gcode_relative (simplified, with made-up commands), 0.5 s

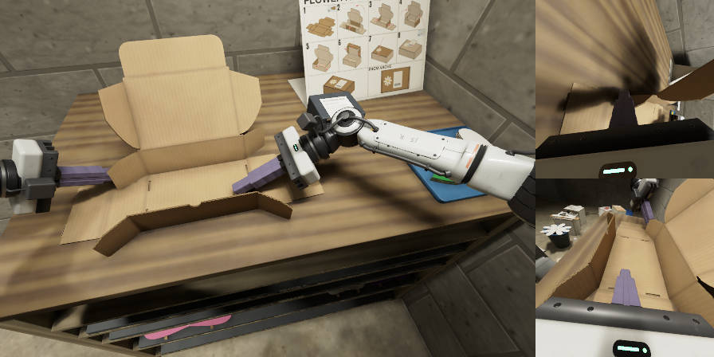R 478 40 839, -16 86 -48, 98 19 2, 0. L 522 313 851, 55 -59 -60, 39 -45 80, 0. Base. Head -3 50. Camera 144 -4 1264, 64 -3 -76, -5 -100 0

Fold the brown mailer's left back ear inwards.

T1 G91 G1 X0.0 Y0.0 Z0.0 A0.0 B0.0 C0.0 S0.2
T2 G91 G1 X-0.7 Y-77.4 Z-0.7 A-6.4 B0.7 C-2.4 S0.1
